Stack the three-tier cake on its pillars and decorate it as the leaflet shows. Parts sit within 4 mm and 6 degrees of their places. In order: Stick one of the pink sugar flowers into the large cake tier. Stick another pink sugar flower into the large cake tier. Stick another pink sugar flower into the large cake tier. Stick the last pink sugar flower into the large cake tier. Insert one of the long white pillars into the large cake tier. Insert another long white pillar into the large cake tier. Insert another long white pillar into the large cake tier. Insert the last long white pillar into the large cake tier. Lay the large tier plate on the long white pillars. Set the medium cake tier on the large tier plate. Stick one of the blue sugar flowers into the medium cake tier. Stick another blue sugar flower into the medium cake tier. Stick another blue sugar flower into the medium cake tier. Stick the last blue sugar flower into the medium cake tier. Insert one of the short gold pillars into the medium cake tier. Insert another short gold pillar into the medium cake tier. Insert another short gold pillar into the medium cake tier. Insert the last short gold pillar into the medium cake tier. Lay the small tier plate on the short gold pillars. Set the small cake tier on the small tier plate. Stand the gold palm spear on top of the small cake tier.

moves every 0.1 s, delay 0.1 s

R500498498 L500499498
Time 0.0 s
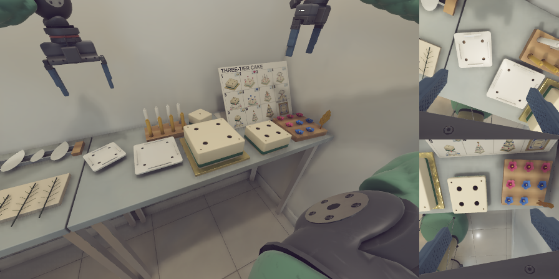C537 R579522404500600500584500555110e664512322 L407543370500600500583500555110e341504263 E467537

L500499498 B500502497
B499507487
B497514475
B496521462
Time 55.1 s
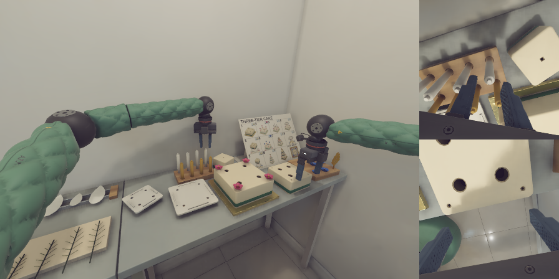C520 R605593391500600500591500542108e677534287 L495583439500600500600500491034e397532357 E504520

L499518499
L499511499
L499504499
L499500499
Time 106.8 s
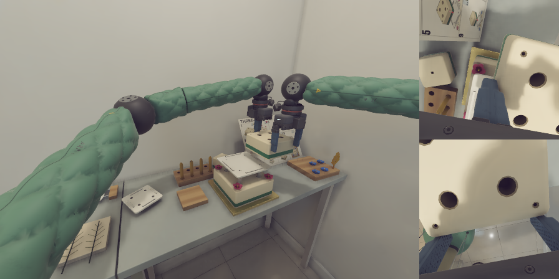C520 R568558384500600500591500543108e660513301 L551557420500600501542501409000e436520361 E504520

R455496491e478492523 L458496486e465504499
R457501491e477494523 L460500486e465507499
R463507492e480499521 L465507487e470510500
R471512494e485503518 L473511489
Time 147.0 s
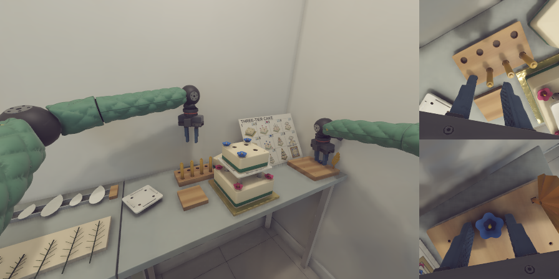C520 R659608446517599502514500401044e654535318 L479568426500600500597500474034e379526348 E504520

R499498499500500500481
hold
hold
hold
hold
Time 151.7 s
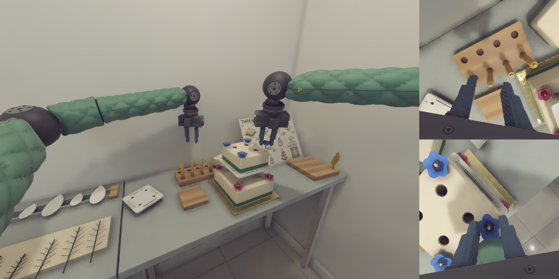C520 R555558390502598518600500491027e655505303 L479568426500600500597500474034e380526348 E504520

R499510499
R499509499
R500507499e497503505
R500504499
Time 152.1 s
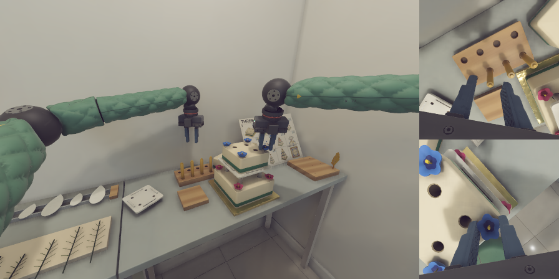C520 R555562390502598517600500491027e656506304 L479568426500600500597500474034e380526348 E504520

R499501498
hold
hold
hold
R500498499500500500517
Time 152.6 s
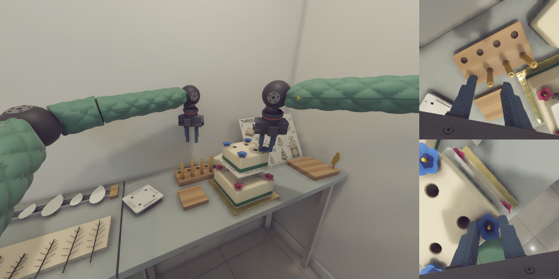C520 R555563390501598517600500491027e656506304 L479568426500600500597500474034e380526348 E504520

hold
hold
hold
hold
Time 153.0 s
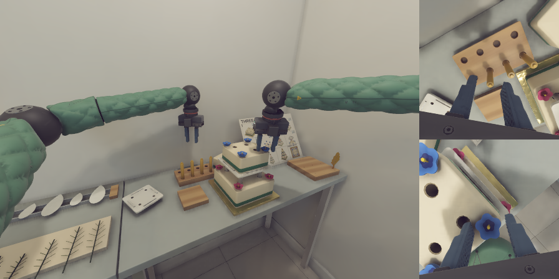C520 R555563390501598517600500491044e656506304 L479568426500600500597500474034e380526348 E504520

hold
R499487499 L510503499
R503476501500501500486 L521508498e520503511
R517471506500505500500 L534515497
R533475511499509500500 L540518497
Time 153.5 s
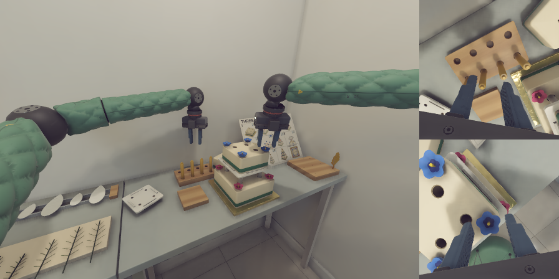C520 R558556391502598517599500489030e656504302 L487571426500600500597500474034e385527351 E504520

R545484515498513501500e508504493 L541523497
R551495518497515501500e509507494 L534521498
R553502519498516500500e509510495 L521519498
R550506518498515500500e508512498 L510514498
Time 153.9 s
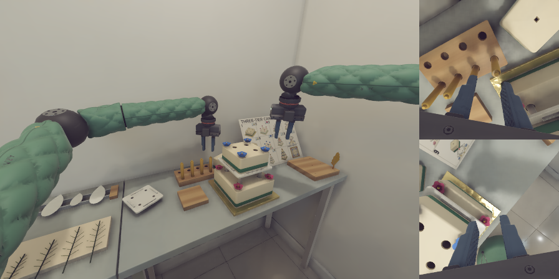C520 R578553398504599513595501469030e660506297 L501581425500600500597500474034e394530356 E504520

R549507517498515500500e507512499 L502508499
R550508518498515500500e506512501
R551509518498515501500e505513502
R550508518499515501500e503512504
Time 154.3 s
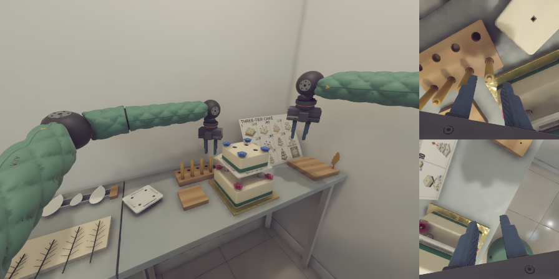C520 R599556406505599509586500450030e665511294 L502583425500600500597500474034e395531356 E504520

R551509518499515501500e502512505
R549508518498515501500e500511508
R550508519498515501500e498511510
R549508518499515501500e497510511
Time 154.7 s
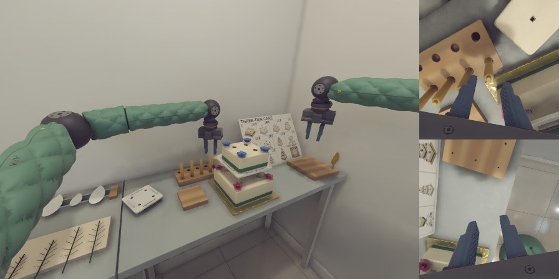C520 R620561414504600505573500432030e667514294 L501583425500600500597500474034e394531356 E504520

R550509518499515501500e496511512
R550508518499515501500e494510515
R550509518499515501500
R549510518499515501500
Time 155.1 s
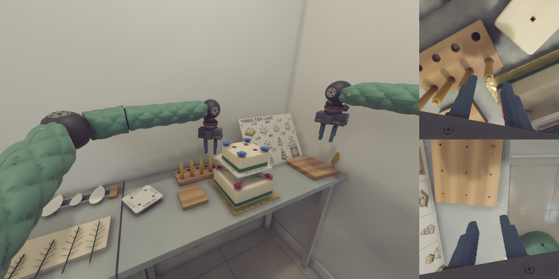C520 R641565422503600502557500418030e666518296 L501583425500600500597500474034e394531356 E504520

R549513518499515501500
R546516518500514501500
R539519515500512501500
R529521512500510501500e488514522
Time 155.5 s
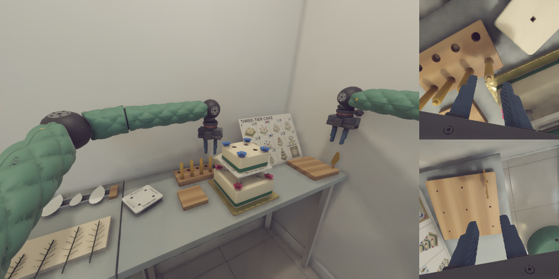C520 R660572430500600500540500408030e665523301 L501583425500600500597500474034e394531356 E504520

R517520507500506500500
R506515502
R501508499
hold
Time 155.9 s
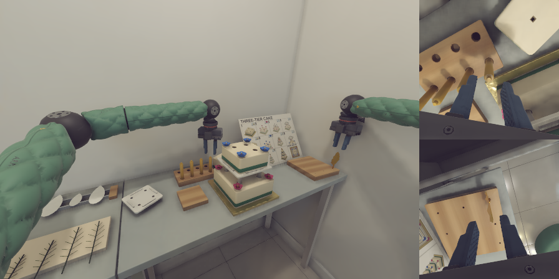C520 R665580432500600500535500406030e664526303 L501583425500600500597500474034e394531356 E504520

R499498499
hold
L499500499
L499506499
L499512499
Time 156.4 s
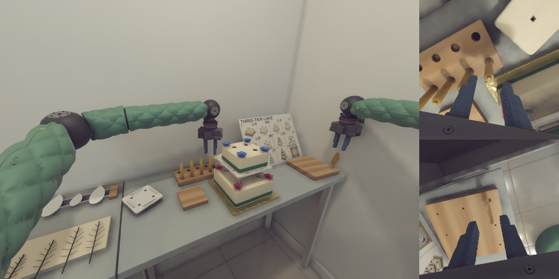C520 R665580432500600500535500406030e664526303 L501584425500600500597500474034e394532356 E504520

L499519499
L499522499e506513505
L499518499
L499511499
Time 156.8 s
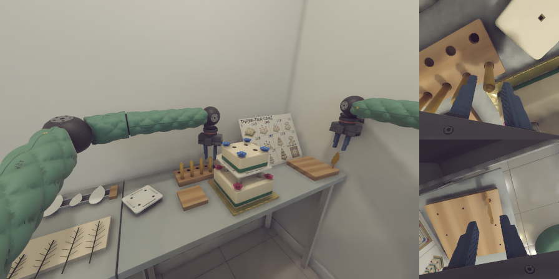C520 R665580432500600500535500406030e664526303 L501593425500600500597500474034e394535357 E504520

hold
hold
L499498499
L499499499500500500477
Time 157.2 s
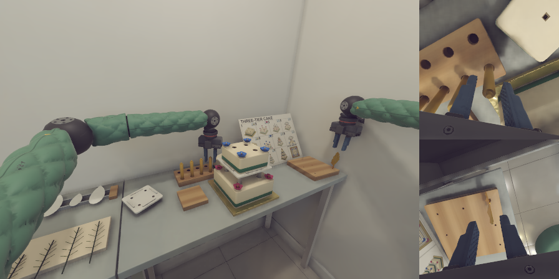C520 R665580432500600500535500406030e664526303 L501594425500600500597500474034e393536357 E504520

hold
hold
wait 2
L499498499501500500495
hold
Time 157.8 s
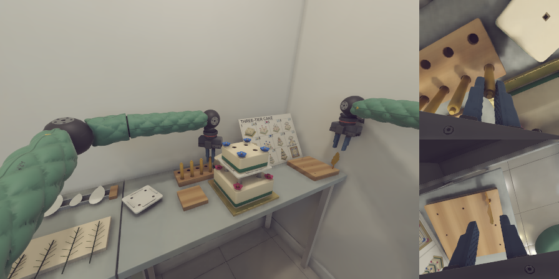C520 R665580432500600500535500406030e664526303 L501594425500600500597500474015e393536357 E504520

L499498499500500500500
hold
L499493499
L499482499
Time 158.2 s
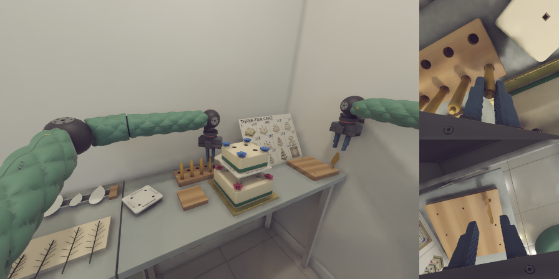C520 R665580432500600500535500406030e664526303 L501594425500600500597500474015e394536357 E504520

L499467499
L499454498e509483499
L500447497e512478499
L502443497e514478499
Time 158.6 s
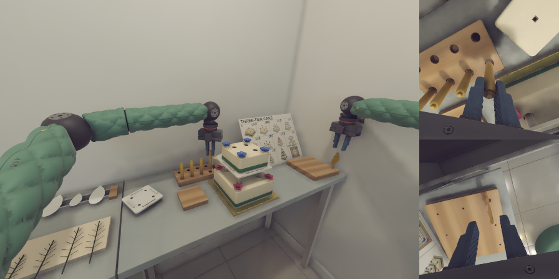C520 R666580432500600500535500406030e664526303 L501580425500600500597500474015e394528355 E504520

L505443496e517480500
L507445493e519480500
L511446490e521479500
L516449485e523479500
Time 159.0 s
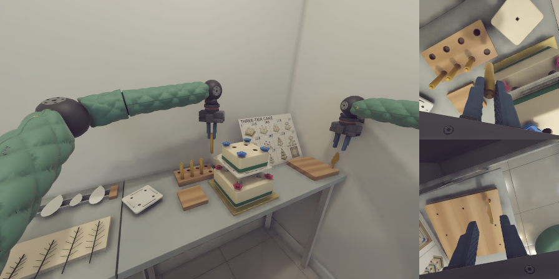C520 R665580432500600500535500406030e664526303 L504557423500600500597500474015e399517353 E504520

L523454480e527480501
L528460476e529482501
L533467472
L537473469
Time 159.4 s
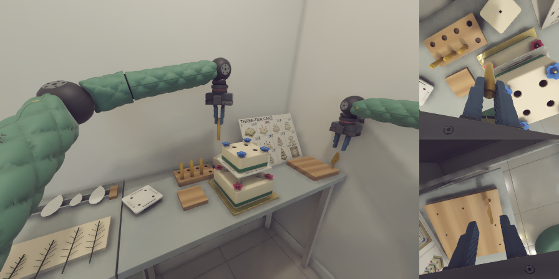C520 R665580432500600500535500406030e664526304 L514539415499600500597501474015e407508352 E504520

L540481467
L541488466e533492503
L539496467e532495504
L534503471e528500505
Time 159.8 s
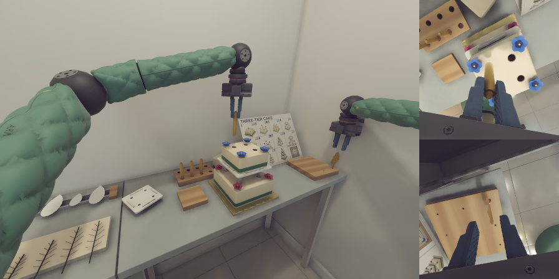C520 R665580432500600500535500406030e664526304 L531533402499600500597501474015e418503352 E504520

L525509478e522506506
L515513486e516509506
L505510494
L500504498
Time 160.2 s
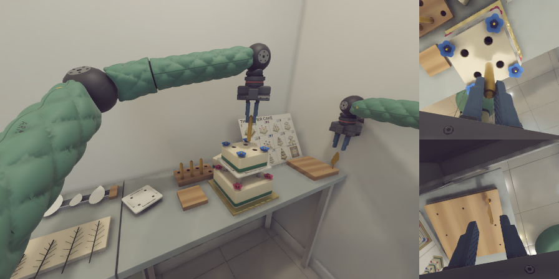C520 R665580432500600500535500406030e663526304 L540537394499600500597501474015e422503354 E504520

hold
hold
hold
hold
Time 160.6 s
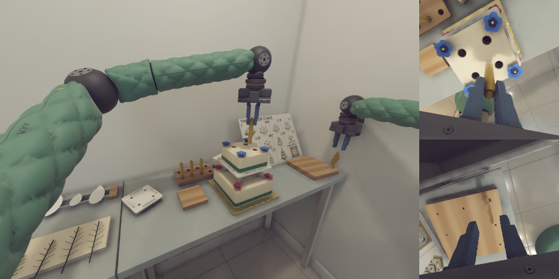C520 R665580432500600500535500406030e664526304 L541538394500600500597500474015e422504354 E504520

L507504496
L514509493
L514511493
L509510495
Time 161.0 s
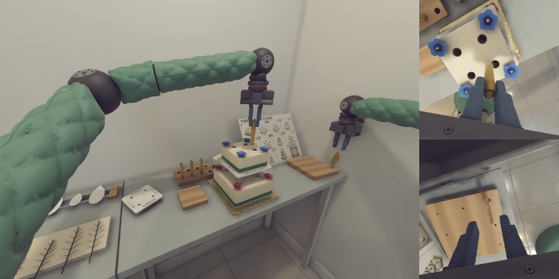C520 R665580432500600500535500406030e664526304 L545540393500600500597500474015e426505355 E504520

L502509497
L499511498
L498515499e504511505
L499520500e504513506
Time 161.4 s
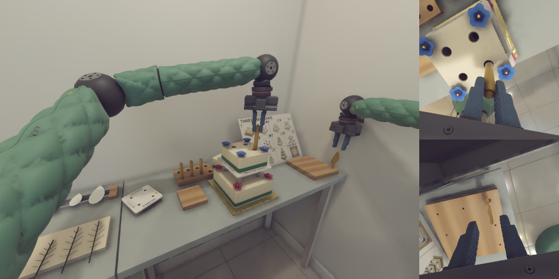C520 R665580432500600500535500406030e663526304 L546545392500600500597500474015e425507356 E504520

L499523499e504515507
L499522499e504516507
L499517499
L499512499
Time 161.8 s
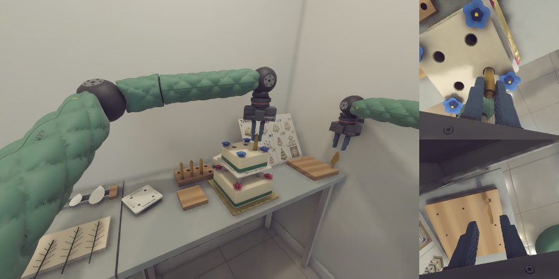C520 R665580432500600500535500406030e664526304 L546555392500600500597500474015e424511357 E504520

L499509498
L499506499
L499503499
hold
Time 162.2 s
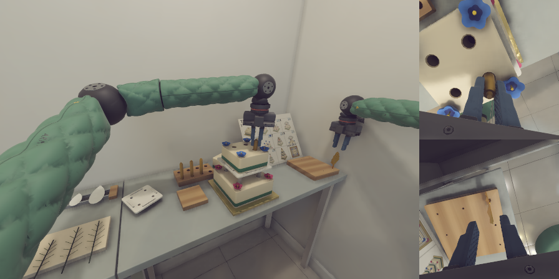C520 R665580432500600500535500406030e664526304 L546559392500600500597500474015e424513358 E504520

hold
hold
L499499499500500500519
hold
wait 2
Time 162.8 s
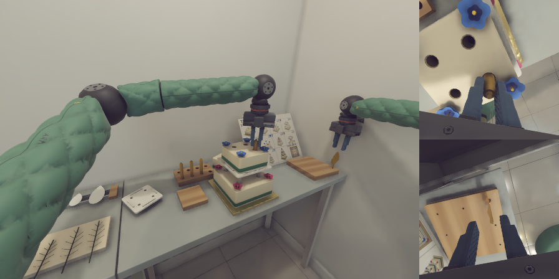C520 R665580432500600500535500406030e663526304 L546559392499600500597501474034e424513358 E504520

hold
hold
hold
hold
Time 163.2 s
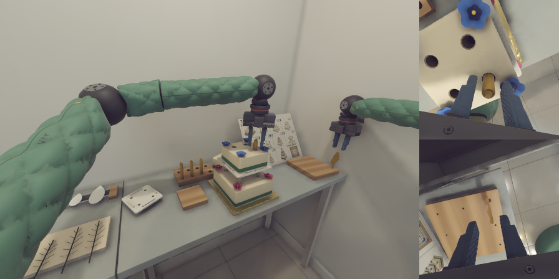C520 R665580432500600500535500406030e664526304 L546559392499600500597501474034e424513358 E504520

hold
hold
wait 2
L499486499
L498472499
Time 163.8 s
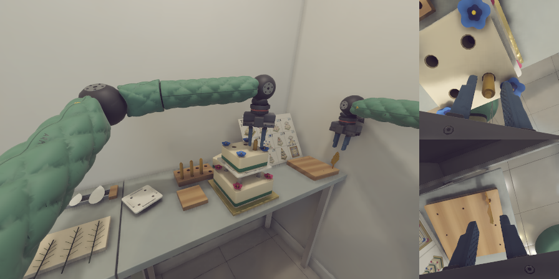C520 R665580432500600500535500406030e664526304 L546558392499600500597501474034e424512358 E504520

L496457500e508485495
L490450502e505482493
L476454510500498500500e494486493
L461470517500496500500e482497496
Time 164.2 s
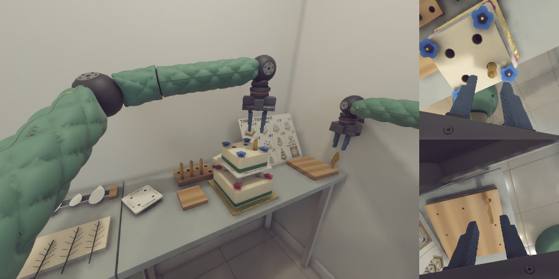C520 R665580432500600500535500406030e663526304 L542540394499600500597501475034e422504354 E504520

L452491523500496500500e473507499
L448506525500496500500e469514500
L449518524500496500500e468519501
L452522522500496500500e470521501
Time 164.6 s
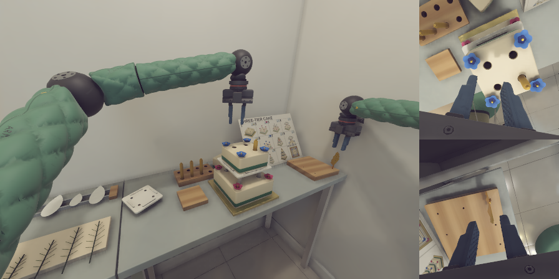C520 R665580432500600500535500406030e664526304 L522541404500600500598500481034e408507352 E504520

L454526521500496500500e472521501
L455531520500496500500
L458534519500496500500
L461537518500496500500
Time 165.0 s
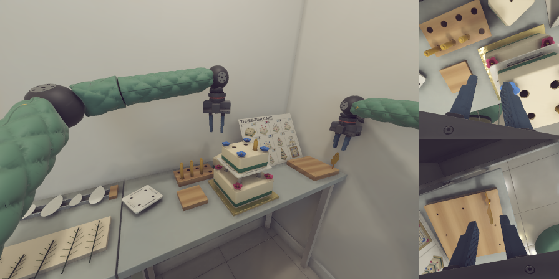C520 R665580432500600500535500406030e664526304 L504554413500600500599500487034e394515351 E504520

L464543516501497500500e481526502
L470544513501498500500e485525502
L478543509500498500500e491525504
L486542505e495525505
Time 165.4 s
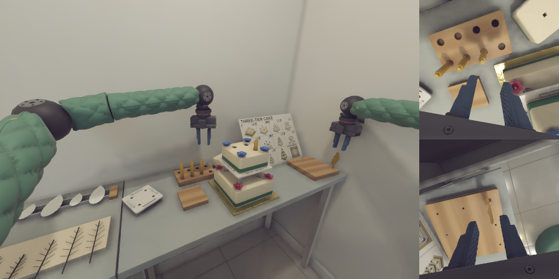C520 R666580432500600500535500406030e664526304 L492572419500600500600500490034e385525350 E504520

L492533502
L497521500
L499510499
L499503499
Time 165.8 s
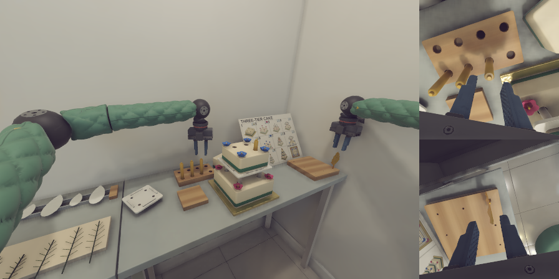C520 R666580432500600500535500406030e664526303 L490583420500600500600500491034e383530351 E504520

hold
hold
L499505499
L499512499
L499520499500499500500
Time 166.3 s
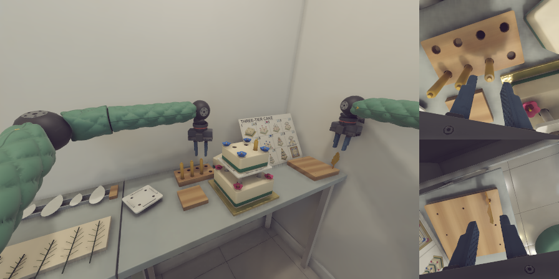C520 R666580432500600500535500406030e664526304 L490585420500600500600500491034e383532351 E504520

L499522499
L499518498e504510504
L499511498
L499503499
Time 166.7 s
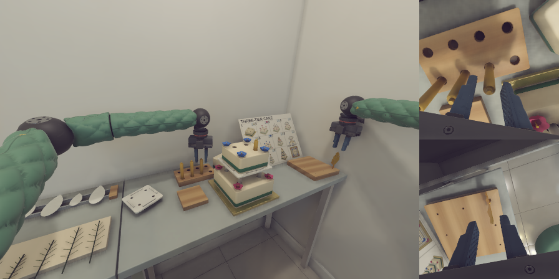C520 R666580432500600500535500406030e664526303 L490593420500600500600500492034e382534351 E504520

hold
hold
L499499499500500500477
hold
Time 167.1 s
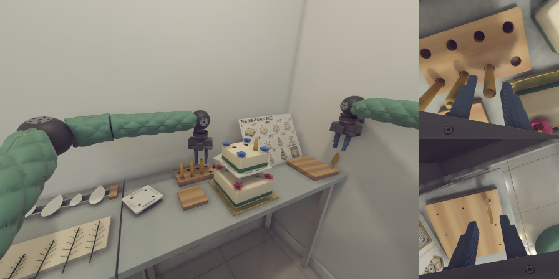C520 R666580432500600500535500406030e664526304 L490594420500600500600500492034e382535352 E504520

hold
hold
hold
L499499499501500500495
hold
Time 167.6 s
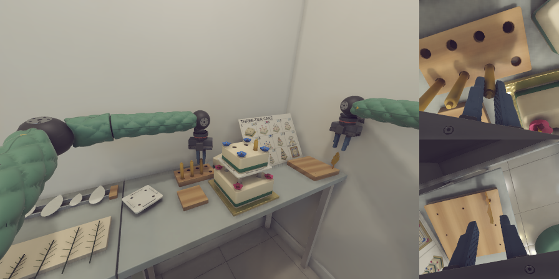C520 R666580432500600500535500406030e664526304 L490594420500600500600500492015e382535352 E504520

hold
hold
L499487499
L499473498
L501458492
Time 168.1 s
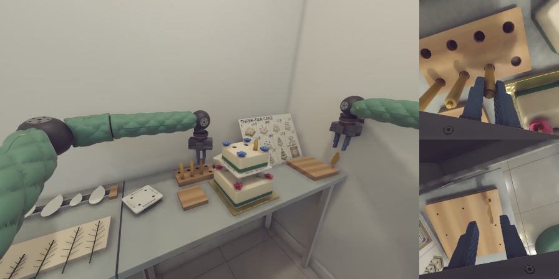C520 R666580432500600500535500406030e664526303 L490591420500600500600501492015e382533351 E504520

L502452484e506481498
L504452473e503480496
L505456465e500480494
L507460458
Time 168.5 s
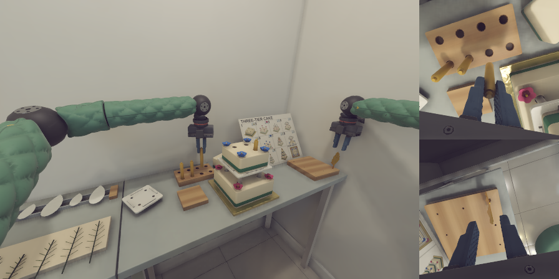C520 R666580432500600500535500406030e664526303 L491573412500600501600501492015e381523348 E504520

L509464456499500500500
L515464458
L522463462e516481501
L530462470e526479504
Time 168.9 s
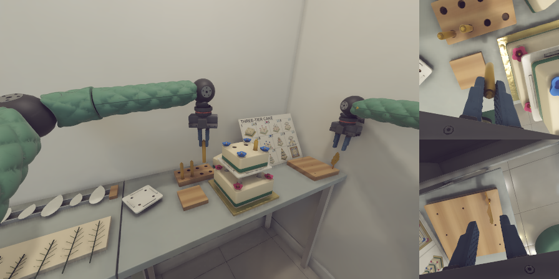C520 R666580432500600500535500406030e664526304 L497558395500600501600500492015e382515345 E504520

L536463478e534480507
L541465487e542482510
L543467493e546484511
L542472496e546487511
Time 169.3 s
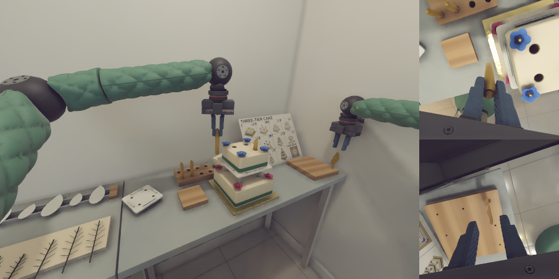C520 R666580432500600500535500406030e664526304 L512543388499600500600501492015e396505348 E504520

L536479496e540491509
L526490497
L515500498
L506503499
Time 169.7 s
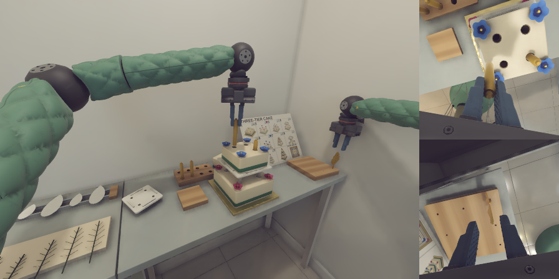C520 R665580432500600500535500406030e663526304 L526537387499600500600501492015e407502350 E504520

L501501499
hold
hold
L507504498
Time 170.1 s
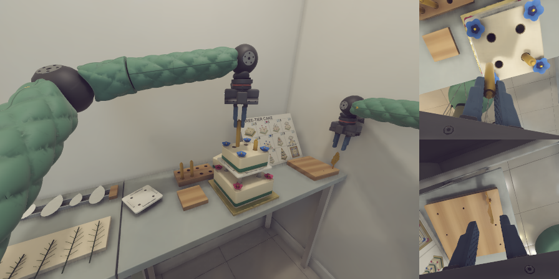C520 R665580432500600500535500406030e664526304 L527538387500600500600500492015e407502350 E504520

L513508497
L513511497
L508510498
L503511498
